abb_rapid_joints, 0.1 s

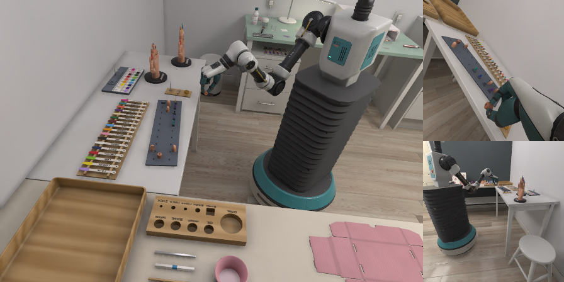R joints 36 4 104 -12 -86 10, 596 -302 885, 18 -14 -97, 94 -26 21, 3, tips 15 34 124, 16 58 125, 6 45 63, -10 43 56, -22 42 51. Torso joints 247. Base. Camera 1279 499 1516, -51 -54 -66, -77 63 8
MoveAbsJ [35.8,3.7,104.5,-12.2,-86.3,9.6], vmax, fine, tool0;
g_MoveTo 2.8;
Set_thumb [15.4,33.5,123.8];
Set_index [16.1,57.8,125.2];
Set_middle [6.5,44.8,63.1];
Set_ring [-9.8,42.9,55.6];
Set_little [-21.8,41.6,50.6];
Set_torso [246.6];
Set_base [0.0,0.0,0.0];

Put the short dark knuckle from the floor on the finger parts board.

MoveAbsJ [35.8,3.7,104.6,-12.2,-86.3,9.6], vmax, fine, tool0;
g_MoveTo 0.0;
Set_thumb [16.7,42.4,121.1];
Set_index [17.6,49.3,122.5];
Set_middle [6.5,44.8,63.0];
Set_ring [-9.9,43.1,55.4];
Set_little [-21.4,41.6,50.6];
Set_base [43.5,17.5,-1.5];
